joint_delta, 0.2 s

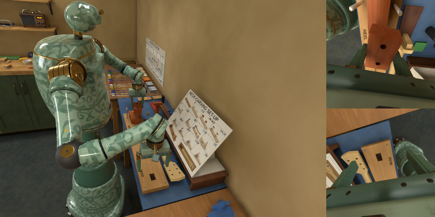R joints 17 58 -12 107 109 -131 -31, 378 -425 1059, 0 -1 -100, -98 -18 1, 110. L joints 41 41 -63 129 94 -112 25, 306 119 1030, 1 -20 -98, 100 6 0, 55. Torso joints 490. Base. Camera 315 -943 1656, 13 85 -51, 99 -11 8

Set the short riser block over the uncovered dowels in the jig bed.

R499500501500500501499500 L535389461441490467583490 B500500500
